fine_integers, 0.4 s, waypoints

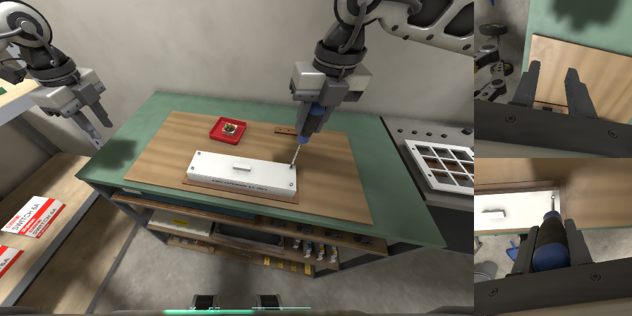R 405 -153 209, 0 0 -100, -3 -100 0, 29. L 444 335 169, 0 0 -100, 98 -20 0, 32. Base. Head 0 50. Camera 117 0 449, 64 0 -77, 0 -100 0
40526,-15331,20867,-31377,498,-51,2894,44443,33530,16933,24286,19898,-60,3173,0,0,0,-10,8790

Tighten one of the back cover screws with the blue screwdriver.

40546,-15364,20469,-29791,-10021,-27,0,44436,33532,16933,24286,19897,-59,3173,-1,0,3,-5,8776
